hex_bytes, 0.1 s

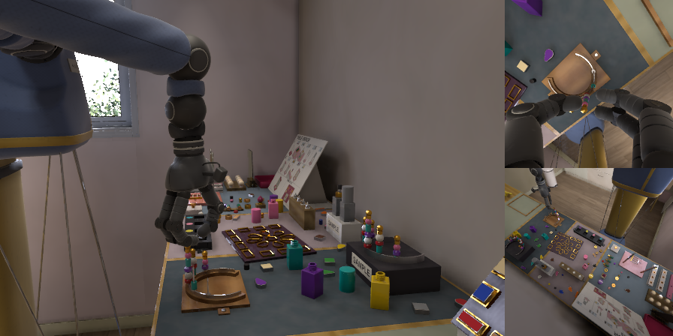R -120 264 763, 3 100 2, -59 3 -81, 20, tips 0 -22 159, 15 20 160, -15 20 160. Camera 393, 0 15 99, 100 1 0

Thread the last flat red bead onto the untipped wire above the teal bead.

7747127FD7F8804822DE8800800800800800800800800800
